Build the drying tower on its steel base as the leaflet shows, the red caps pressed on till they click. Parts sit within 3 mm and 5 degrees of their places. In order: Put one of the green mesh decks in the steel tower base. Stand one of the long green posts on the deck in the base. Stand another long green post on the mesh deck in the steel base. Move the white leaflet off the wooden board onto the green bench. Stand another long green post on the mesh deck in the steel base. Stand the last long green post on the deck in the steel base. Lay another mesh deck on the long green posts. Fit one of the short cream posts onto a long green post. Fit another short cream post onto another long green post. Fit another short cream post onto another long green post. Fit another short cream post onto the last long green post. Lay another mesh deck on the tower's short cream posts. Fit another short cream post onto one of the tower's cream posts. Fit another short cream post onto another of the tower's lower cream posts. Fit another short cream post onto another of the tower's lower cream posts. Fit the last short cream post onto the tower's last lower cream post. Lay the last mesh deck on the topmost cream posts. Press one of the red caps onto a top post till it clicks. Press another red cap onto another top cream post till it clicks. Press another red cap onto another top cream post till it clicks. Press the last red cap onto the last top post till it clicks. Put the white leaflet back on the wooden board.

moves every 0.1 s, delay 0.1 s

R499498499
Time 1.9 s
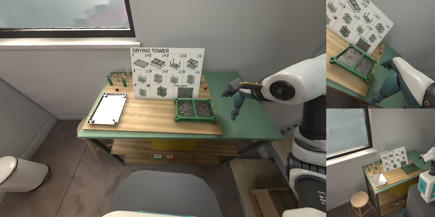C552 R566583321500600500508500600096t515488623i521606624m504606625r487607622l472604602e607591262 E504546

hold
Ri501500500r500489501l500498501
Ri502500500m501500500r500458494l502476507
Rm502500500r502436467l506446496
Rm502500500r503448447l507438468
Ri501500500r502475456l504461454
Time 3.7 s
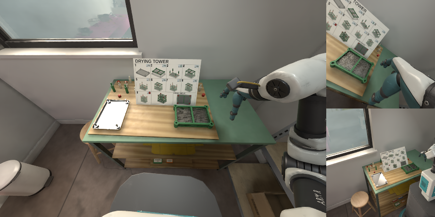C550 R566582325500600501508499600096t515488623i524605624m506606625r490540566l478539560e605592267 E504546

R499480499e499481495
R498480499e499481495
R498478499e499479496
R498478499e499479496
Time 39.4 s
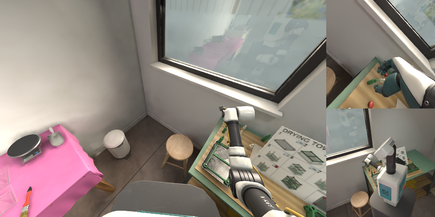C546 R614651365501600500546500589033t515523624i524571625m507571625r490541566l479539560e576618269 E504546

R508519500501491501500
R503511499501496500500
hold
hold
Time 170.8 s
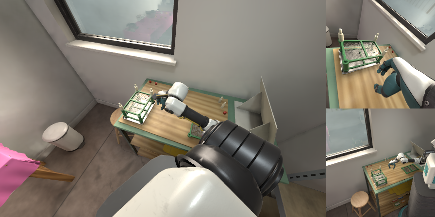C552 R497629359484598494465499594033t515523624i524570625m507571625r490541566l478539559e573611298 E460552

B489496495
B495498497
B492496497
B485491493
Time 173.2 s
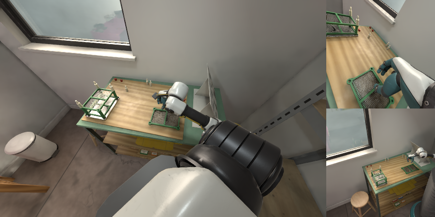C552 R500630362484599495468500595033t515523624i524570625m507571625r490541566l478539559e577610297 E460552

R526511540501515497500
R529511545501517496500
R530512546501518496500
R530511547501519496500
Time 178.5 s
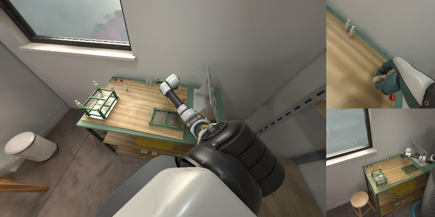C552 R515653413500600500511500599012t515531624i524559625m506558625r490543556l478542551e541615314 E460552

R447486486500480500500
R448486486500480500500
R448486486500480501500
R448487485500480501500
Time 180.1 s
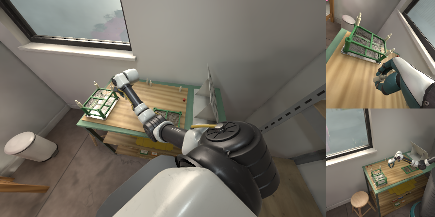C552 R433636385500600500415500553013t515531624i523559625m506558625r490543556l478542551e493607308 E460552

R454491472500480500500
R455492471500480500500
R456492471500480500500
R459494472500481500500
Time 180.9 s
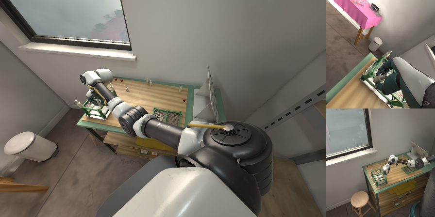C552 R399632365500600500400500501013t514531624i523559625m506558625r490543556l478542551e473589307 E460552

R492499493
hold
hold
hold
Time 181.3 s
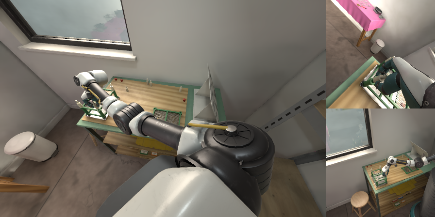C552 R394632362500600500400500498012t514531624i524558625m506558625r490543556l478542551e471585306 E460552

R500499499
R500501499
R499502500500500499500
R499504500
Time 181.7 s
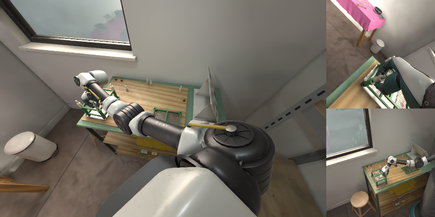C552 R394633362500600500400500498012t514531624i524558625m506558625r490543556l478542551e471585306 E460552

R499503500500500499500
R501504499
R501503498
R501504498
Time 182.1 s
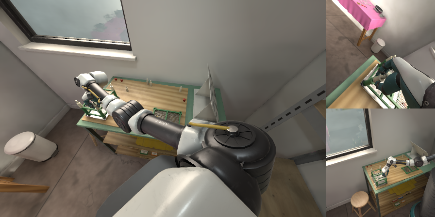C552 R394635363501600500400501498012t514531624i524558625m506558625r490543556l478542551e470583308 E460552

R500504498
R500504499
R500504498
R500503498
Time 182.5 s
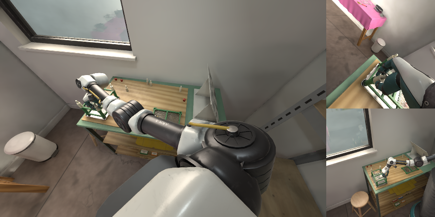C552 R394637363501600500400501498012t514531624i524558625m506558625r490543556l478542551e471583308 E460552

R500501498
hold
hold
R501499498t501511497i499495498m500494497
R501497498t500503499i500499499m500498499
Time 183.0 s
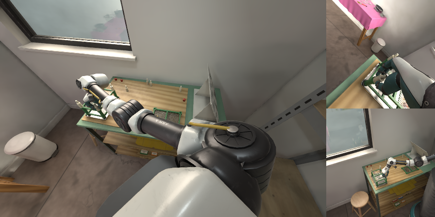C552 R393638363501600500400501498012t514531623i524558625m506558625r490543556l478542551e470582308 E460552

Rt500499500i500501500m500501500
R500495498t500499500
R500485498t500497500i500502500m500503500
R501471499t500497500i500503500m500503500
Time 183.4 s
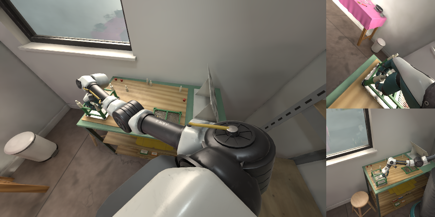C552 R394638362501600500400501498015t514530624i524560625m506560625r490543556l478542551e471583307 E460552

R504460500500501500500t500497500i500503500m500503500
R510457500500502500500t500499500i500504500m500504500r500499502l500499501
R521469501500503500500t501501500i500503500r500498503l500499504
R533486502500504500500i500503500m500503500r500498507l500499503
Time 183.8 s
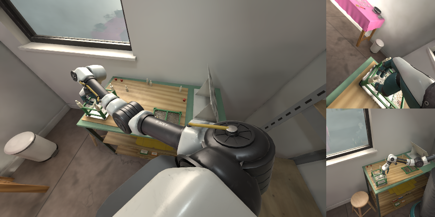C552 R396624363501600500400501499022t514527624i524563625m506563625r490543556l478541551e471584307 E460552

R545503504499504500500r500500505l501499505
R552512504499504500500t500500501r500499503
R554518502500503499500r500500502l500500503
R554519501500503499500r500500502l500500502
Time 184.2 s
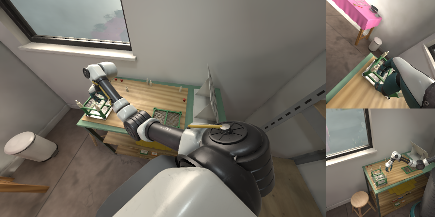C552 R412623365500600500400500505023t515528624i524566625m506566625r490541562l479540556e479598305 E460552

R556519500500503500500r500500502
R556518500500503500500r500500502l500500501
R556517499l501500501
R555516498499502500500r500499501
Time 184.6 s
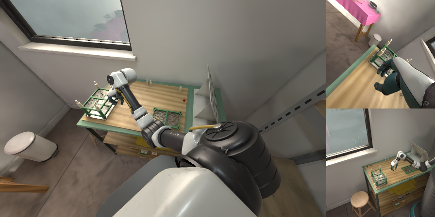C552 R434631365500600500400500509024t515528625i524566625m506566625r490541565l478540558e495612303 E460552

R555516498499503500500
R555516497l500499501
R556515496500502500500
R556515496500503500500
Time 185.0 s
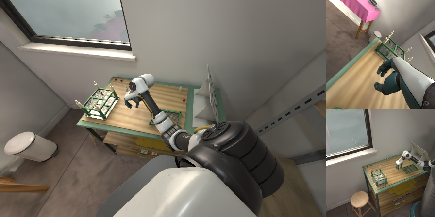C552 R456638365500600500401500513024t515528625i524566625m506566625r490540566l479540559e517621302 E460552

R556516496500503500500
R555516495500503500500
R554516494
R554516494500502500500
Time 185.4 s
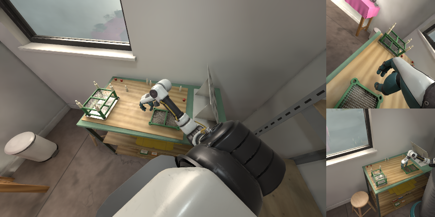C552 R478645363500600500401500516024t515528625i524566625m506566625r490540566l479539560e548621302 E460552

R552518494500503500500
R548519493
R537519494500502500500
R525516496
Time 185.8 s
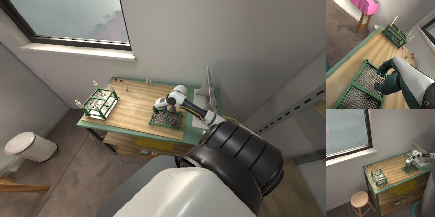C552 R499652361500600500402500520024t515528625i524566625m506566625r490540566l479539560e579606301 E460552

R512510498
hold
hold
hold
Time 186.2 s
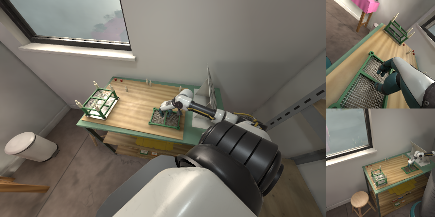C552 R506657360500600500402499521024t515528625i524566625m506566625r490540566l479539560e587599301 E460552

hold
hold
R499500500
hold
hold
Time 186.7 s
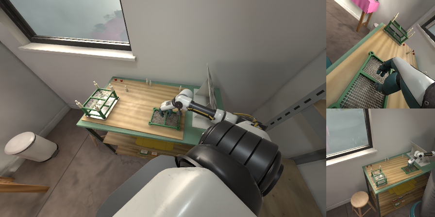C552 R506657360500600500402500521024t515528625i524566625m506566625r490540566l479539560e586599301 E460552

hold
R499506500
R499514501499500500500
R498517501
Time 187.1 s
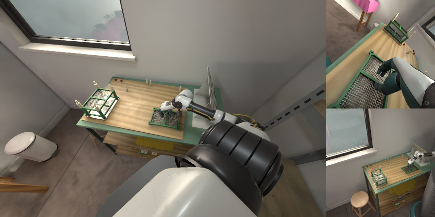C552 R506659360500600500402500521024t515528625i524566625m506566625r490540566l479539560e586600300 E460552

R498513500t500506500i499497501m500495500
R499508499
R500504500i500496500m500495500
R499501500t500505500i500494500m500495500
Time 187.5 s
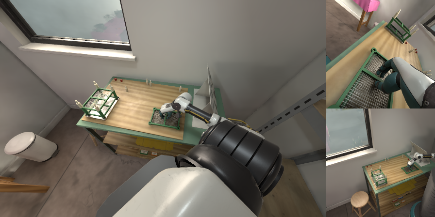C552 R506664360500600499402500521016t515532625i523564626m506562625r490540566l479539560e582606298 E460552

Rt500505500i500494500m500495500
Rt500506500i500494500m500495500
Rt500507500i500493500m500500499
Rt500507499i500499499m500501499
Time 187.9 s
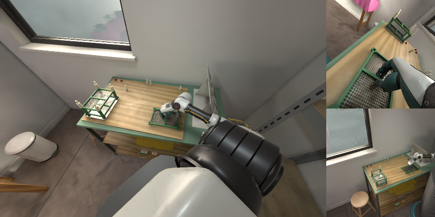C552 R506664361500600499402500520008t515535625i524558626m506558626r490540566l479539560e581606298 E460552

Rt500507498i499497499m500497499
Rt501510496i499495497m500495499r500500497l501500498
Ri499494498
Rt501510497i499493498m500495499r500500497l501500497
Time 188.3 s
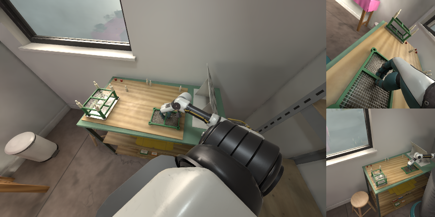C552 R506664361500600499402500520006t515537625i524558626m506558625r490540564l479539559e581606298 E460552

R499496500r500500497l501500497
R498486501500501500500r500500497
R493474505500506500500
R486465510500512500500m499495498r500501497l500501498
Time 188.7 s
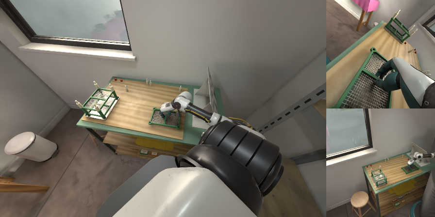C552 R506661361500600499402500522006t515536625i524556626m507557626r490540561l480539555e582605298 E460552

R481461515500517500500
R478460518500519500500
R477461519500520500500r499501499l500501499
R478462519500521500500
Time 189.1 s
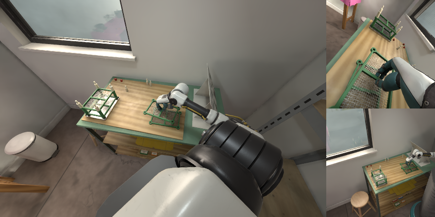C552 R499646367499600499410500544006t515536625i524556626m506557626r490541559l479540554e579605302 E460552

R480464519500521499500
R482467519500520499500r500501499l500501499
R483469519500520499500
R483469519501520499500
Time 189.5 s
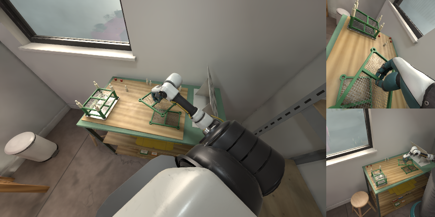C552 R491633375499600499426500568006t515536625i524556626m506557626r490541558l478541553e563614305 E460552

R482468519501520500500
R481468519500520500500
R481469519500520499500
R481470517500520499500
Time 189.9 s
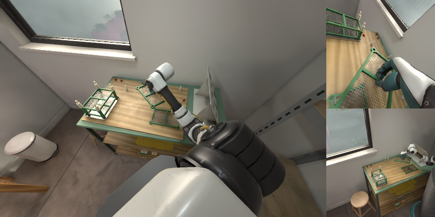C552 R485621383499600499448500586006t515536625i524556626m506557626r490542557l478542552e539618310 E460552

R483473514501517499500
R487478510501513499500
R492486506500507499500
R497492502
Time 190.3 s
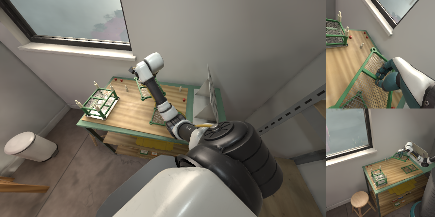C552 R479611389499600499468501595006t515536625i524556626m506557626r490542557l478542552e519614314 E460552

hold
R500499499501500500500
hold
hold
